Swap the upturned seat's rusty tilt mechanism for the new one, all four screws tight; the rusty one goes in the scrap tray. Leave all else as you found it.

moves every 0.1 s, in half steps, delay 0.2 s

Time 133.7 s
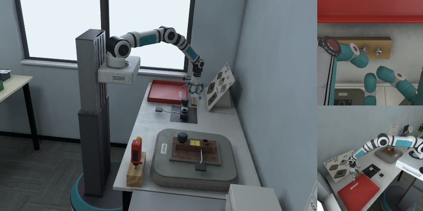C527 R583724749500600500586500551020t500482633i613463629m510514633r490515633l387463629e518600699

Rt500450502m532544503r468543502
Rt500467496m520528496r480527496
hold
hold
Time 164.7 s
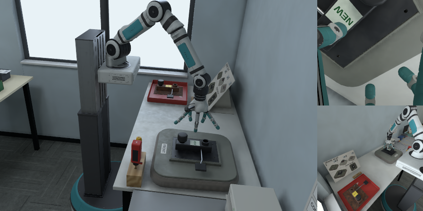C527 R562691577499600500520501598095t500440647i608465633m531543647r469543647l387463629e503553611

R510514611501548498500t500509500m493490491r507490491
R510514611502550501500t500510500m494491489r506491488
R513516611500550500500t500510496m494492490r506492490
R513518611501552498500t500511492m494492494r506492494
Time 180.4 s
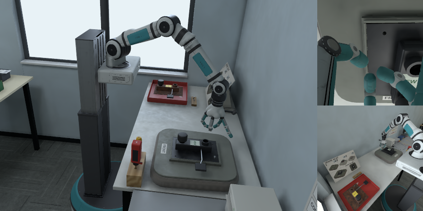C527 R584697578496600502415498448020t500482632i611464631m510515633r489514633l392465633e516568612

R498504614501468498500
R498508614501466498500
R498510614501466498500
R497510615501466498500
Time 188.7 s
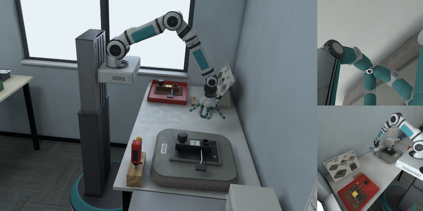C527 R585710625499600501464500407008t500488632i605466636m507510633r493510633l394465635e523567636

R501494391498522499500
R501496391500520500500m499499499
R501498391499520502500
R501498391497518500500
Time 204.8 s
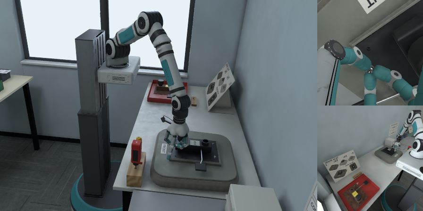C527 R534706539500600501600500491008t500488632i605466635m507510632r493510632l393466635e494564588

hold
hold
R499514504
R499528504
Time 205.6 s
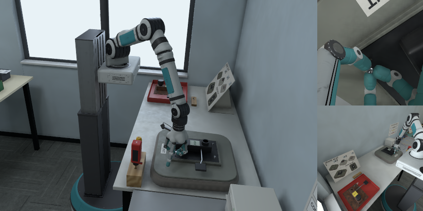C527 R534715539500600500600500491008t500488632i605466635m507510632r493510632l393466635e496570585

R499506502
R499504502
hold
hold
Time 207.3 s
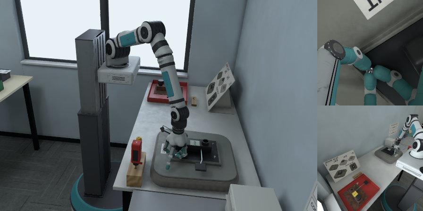C527 R534719539500600500600500491009t500488633i605466635m507510633r493510633l393466635e497573584

Rt500497500m502503500r498503500l501500501
Rt500493500i502499498m504506500r496506500l498499498
Rt500493500i505498496m504506500l495498496
Ri506498495r497504500
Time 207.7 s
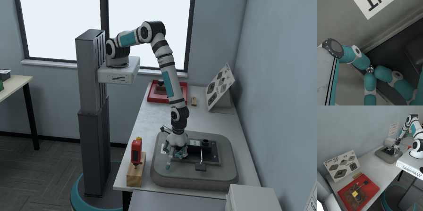C527 R534719539500600500600500491014t500485632i605466635m509512632r491512632l394466635e497573584

Rt500497501
Rt500497501i503499497l497499497
R499498502l497499497
R499494502
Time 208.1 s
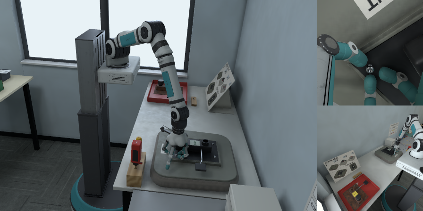C527 R534719539500600500600500491025t500480632i611464631m512517632r488517632l390464632e497573584

R499488502
R499482502
R499476502t500501500
R503460505500502500500
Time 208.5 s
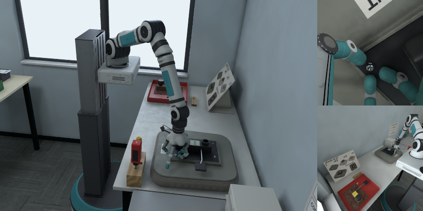C527 R534718538500600500600500491027t500478633i613463629m512517632r488517632l387464629e497572584

R509442511500504500500
R522426527500506500500
R536418544500508500500
R548428564500508500500
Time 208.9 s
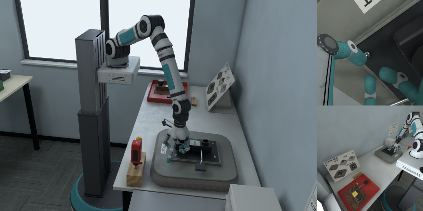C527 R536708540500600500599500489026t500479632i613463629m512517632r488517632l387464629e496566587

R555444578500510500500
R561464586500510500500
R563476590503510500500
R564486591503512500500
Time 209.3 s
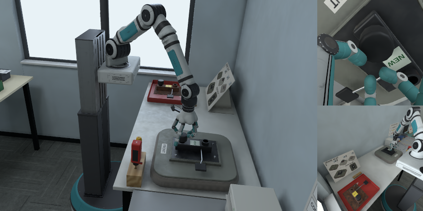C527 R547694554500600499598500481026t500479632i613463629m512517632r488517632l387464629e497556599

R564492591500512500500
R564500591500512500500
R564504591501514498500
R563508593501514498500
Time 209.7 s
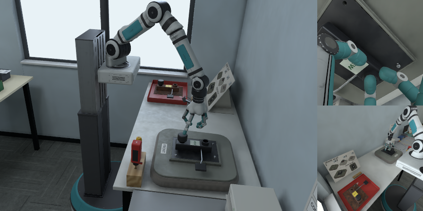C527 R561692573499600499596500473026t500479632i613463629m512517632r488517632l387464629e503553609

R562508594501514498500
R559512595501514498500
R553514595501516498500
R549516597501516498500
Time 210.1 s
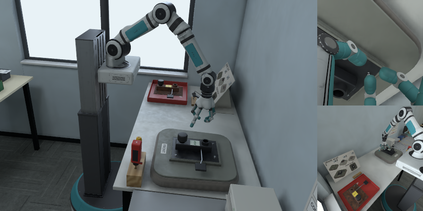C527 R575694594500600500593500463026t500479632i613463629m512517632r488517632l387464629e510556619

R546518600500516500500
R542520602500516500500
R537522602501516498500
R528522603501516498500
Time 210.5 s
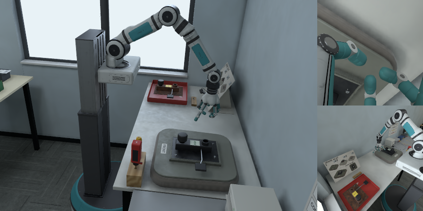C527 R586698615499600499588500452026t500479632i613463629m512517632r488517632l387464629e517560629

R523522606501518498500
R516524608501518498500
R512524607501516498500
R504524606501516498500
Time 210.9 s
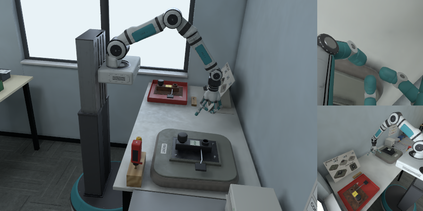C527 R592704638500600499581500441026t500479632i613463629m512517632r488517632l387464629e523565640

R500524608501516498500
R495524608501516498500
R489526606502516501500
R486524606502514501500
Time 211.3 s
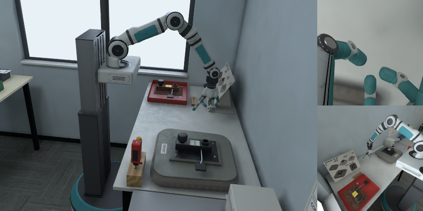C527 R593709661500600499573500431026t500479632i613463629m512517632r488517632l387464629e525570653

R482524608501514498500
R480522607501514498500
R477522604501514498500
R476522606501512498500
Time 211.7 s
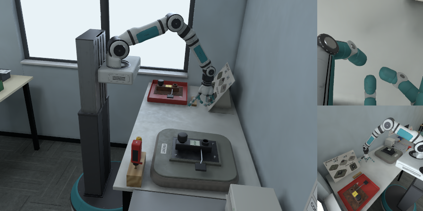C527 R590715685500600499565500424026t500479632i613463629m512517632r488517632l387464629e526574666

R476522606502512501500
R477522607502512501500
R477522607501512498500
R479520608501510498500
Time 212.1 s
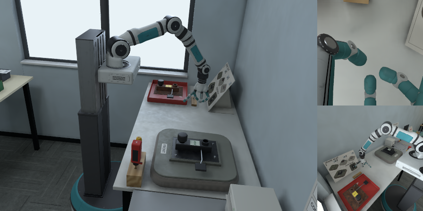C527 R585720708499600499557500418026t500479632i613463629m512517632r488517632l387464629e524580679

R482518608501510498500
R487516605503510500500
R491512600502508501500
R497508584500506500500
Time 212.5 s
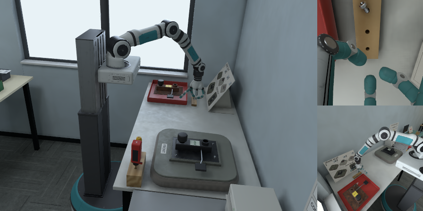C527 R582725731500600499550499413026t500479632i613463629m512517632r488517632l387464629e521589691

R501504561501504498500
R500500531
hold
R498498499
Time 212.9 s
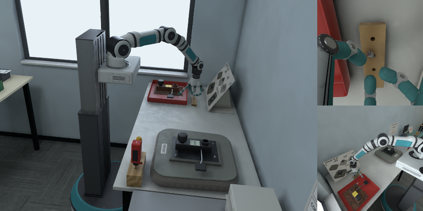C527 R582727748500600499546500411026t500479632i613463629m512517632r488517632l387464629e518600699

hold
hold
hold
hold
R498496496
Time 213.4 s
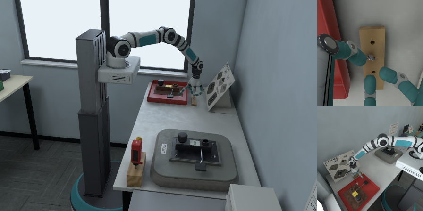C527 R582727748500600500546500411026t500479632i613463629m512517632r488517632l387464629e518601699

hold
hold
R497498497
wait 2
R497516497500502500500
R495534496500504500500
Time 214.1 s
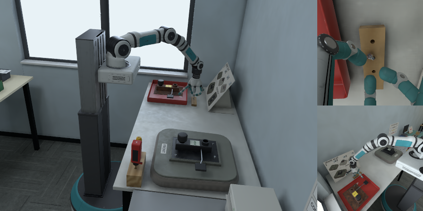C527 R582727748500600500546500411026t500479632i613463629m512517632r488517632l387464629e518601699

R495536496
R497526497
R498516499
R497512497
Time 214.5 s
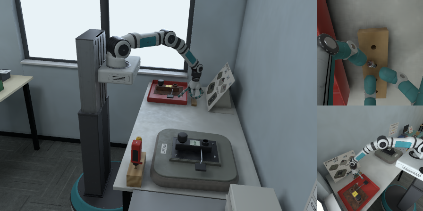C527 R581734747499600500545500411026t500479632i613463629m512517632r488517632l387464629e518606700

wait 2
Rt500501500m499499500r501499500
Rt500505500m498496500r502496500
hold
Rt500504500m497496500r503496500
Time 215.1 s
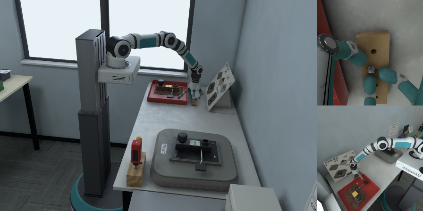C527 R581736747500600500545500411026t500479632i613463629m512517632r488517632l387464629e518608700

Rt500504500m497497500r503497500
Rt500504501m497497501r503497501
Rt500504501m499499501r501499501
Rt500505500m500501500r500501500
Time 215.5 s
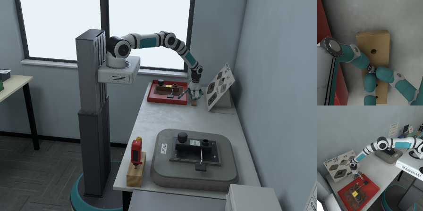C527 R581736747500600500545500411015t500485632i613463629m509513632r491513632l387464629e518608700

Rt500505500
Rt500501499m499499499r501499499
Ri498501502m498498499r502498499l503501502
Ri496501504l505501504
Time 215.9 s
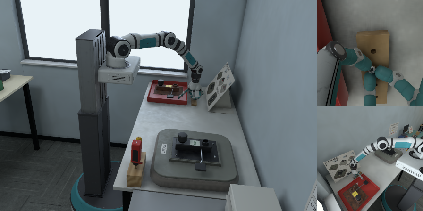C527 R581736747500600500545500411011t500490633i613463629m509513633r491512633l387464629e518608700

Rl505501504
Ri495501504
Ri498501501r502500500l503501502
Ri499500500l502501502
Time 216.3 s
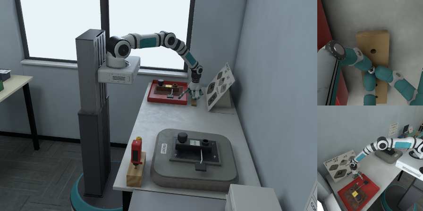C527 R581736747500600500545500411010t500489632i610464632m509512632r491511632l391465632e518608700

R497496500i499501501
R497494500r502500499
R498490499i498501502r501499499
R498486499l501500501
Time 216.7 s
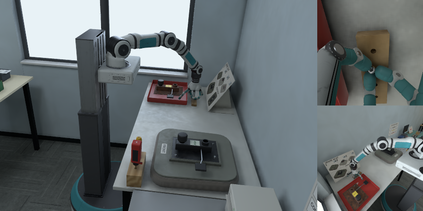C527 R581736747500600500545500411011t500489632i607465633m509512633r491511633l394465634e518608700

R497482497m499499499
R497482497t500501500
R498488499i507497494m500499501r501500501l493498494
R498494499t500504501m498497501r503497501
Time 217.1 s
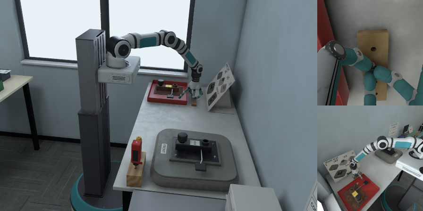C527 R581734747500600500545500411009t500489632i606466635m508511632r492511632l394466635e518606700

Rt500504501
Rt500505501m497496500r503496500
R498494499t500496500i501500499m499500499r500500499
R498488499t500491500m501504499r498504499
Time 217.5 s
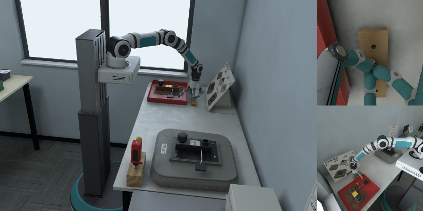C527 R581732747500600500545500411004t500493633i612463630m507509633r493509634l388464630e518605700

R498480499t500488499m504507499r496507499
R497476497t500489500m505508500r495508500
R497478497r496506500
R498486499
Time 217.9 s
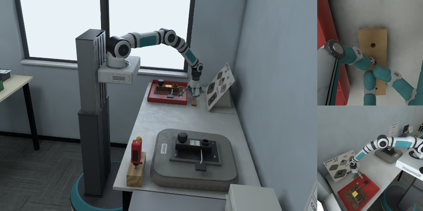C527 R581730748500600500545500411012t500486633i612464630m508511632r492511633l387464629e518603699

hold
R497498497
hold
R497496497500498500500t500502500m499498500r501499500
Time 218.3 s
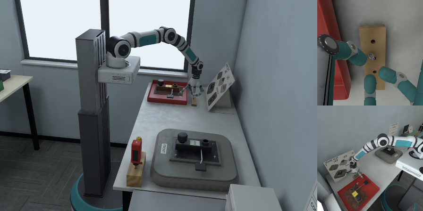C527 R581728748500600500545500411025t500479633i611464631m512517633r488517633l387464629e518601699

R498498499502486501500t500501499m499499499
R498498499502470501500t500502499i499500500m499499499r501499499l502501502
R498498499502454501500t500503500i502500498m498498500r502498500l500500499
R498496499502442504500t500501499i501500499m499499499r501499499l501500501
R498498499502436504500i502500499m499499500l502501502
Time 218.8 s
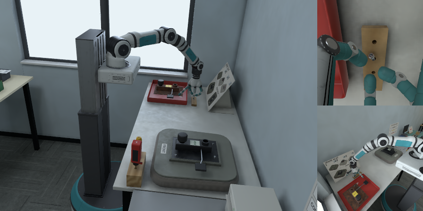C527 R581728748499600500554501416023t500480632i611464631m511516632r489516633l388464630e518601699

R498498499503434503500t500500501i504499497r499500500l499500499
R498498499505434504500t500501500i502499498m500499500r500499500l501500501
R498496499505438504500i500499500l502500502
R498498499503450503500i498500501l504501504
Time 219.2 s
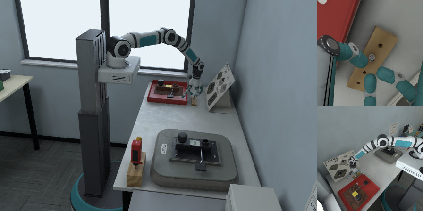C527 R581728748496600501586504449020t500482632i610465632m510514632r490515632l389464631e518603699

R498498499502464501500t500500501i502499498m500501500r500501500l499500498
R498498499502480501500t500501500i501500499m499500500r501500500l498500498
Ri499501501l499500499
Rr500499500l503501503
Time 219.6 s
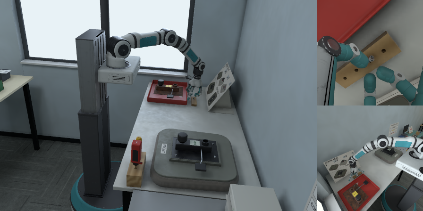C527 R581728748494600501599506484019t500482632i610464632m510514632r490514632l391465633e519604698

Rt500500501i502499498m500500501r500499501l498499498
R498498496
R500510494500500503500
R502522491499502504500
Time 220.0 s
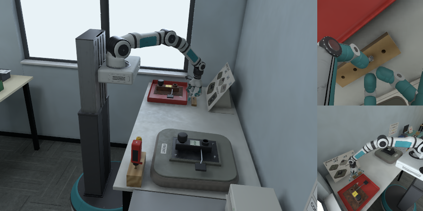C527 R581728748493600501599507487018t500483632i610465632m510514632r490514632l391465632e519605698

R501528493
R500524497
R496520499
R496514499
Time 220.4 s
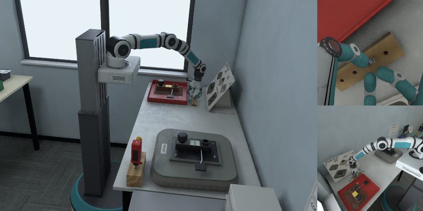C527 R582732747491600501599509486018t500483633i612463630m510514633r490514633l387463629e520610698

R498506499
hold
Rr500501500
Rm501501501
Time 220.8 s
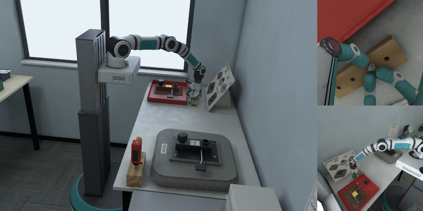C527 R582736747491600501599509486017t500483633i612463630m509513632r490513632l387463629e520614698

Rr500502501
R497500497m502501501r500502501
hold
Rm502502501
hold
Rm502502502
Rr499502502
Rt500502499m500500501r500500501
Rt500506500m498497501r502497501
hold
R497502497t500505500m497497501r503496501
Rm497496500r501498500
